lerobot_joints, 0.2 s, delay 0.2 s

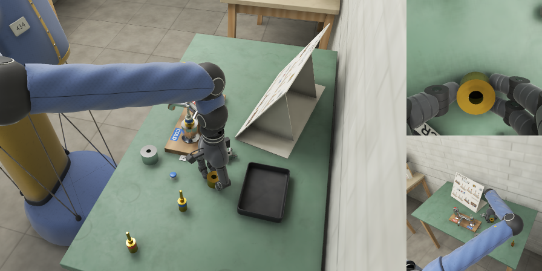R joints 107 39 -121 89 -70 13 8, 852 -335 25, 0 0 -100, -64 77 0, 33, tips 0 -28 176, 15 27 177, -15 27 178. Torso joints 649. Base. Camera 977 -978 894, -16 67 -72, 98 20 -3
{"j1.pos": 106.8, "j2.pos": 39.5, "j3.pos": -121.0, "j4.pos": 88.6, "j5.pos": -70.0, "j6.pos": 13.0, "j7.pos": 8.5, "grip.pos": 22, "thumb_x.pos": 0.0, "thumb_y.pos": -28.5, "thumb_z.pos": 175.6, "index_x.pos": 15.2, "index_y.pos": 27.1, "index_z.pos": 177.4, "middle_x.pos": -15.2, "middle_y.pos": 27.1, "middle_z.pos": 177.7, "t1.pos": 649.1, "forward.pos": 0.0, "left.pos": 0.0, "turn_left.pos": 0.0}

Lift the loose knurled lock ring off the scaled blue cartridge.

{"j1.pos": 107.2, "j2.pos": 39.6, "j3.pos": -121.0, "j4.pos": 88.9, "j5.pos": -70.1, "j6.pos": 12.9, "j7.pos": 7.8, "grip.pos": 26, "thumb_x.pos": 0.0, "thumb_y.pos": -32.4, "thumb_z.pos": 176.0, "index_x.pos": 15.2, "index_y.pos": 30.7, "index_z.pos": 177.6, "middle_x.pos": -15.2, "middle_y.pos": 30.7, "middle_z.pos": 178.0, "t1.pos": 649.2, "forward.pos": 0.0, "left.pos": 0.0, "turn_left.pos": 0.0}
